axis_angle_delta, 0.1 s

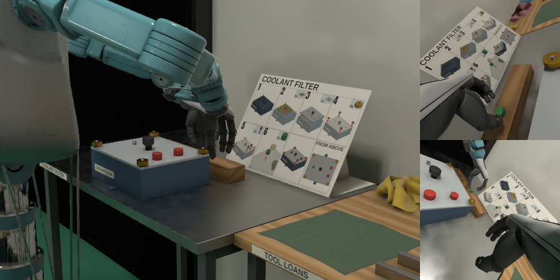R 416 -284 147, 0 0 -100, 91 41 0, 49, tips 16 15 124, 23 79 125, 6 79 125. L 583 0 92, 0 0 -100, -86 50 0, 38, tips 15 -20 124, 24 -73 125, 7 -74 126. Base. Camera -445 -1349 511, 60 76 -24, 79 -62 0

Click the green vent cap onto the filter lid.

right position: 0.0 0.0 0.0; gripper: 4.8; thumb: 0.1 0.0 0.0; index: 0.0 0.0 0.0; middle: 0.0 0.0 0.0
left position: -0.1 0.1 -1.2; gripper: 3.8; thumb: 0.0 -0.1 0.0; index: 0.0 -0.1 0.0; middle: 0.0 0.1 0.0
base: 0.0 0.0 0.0
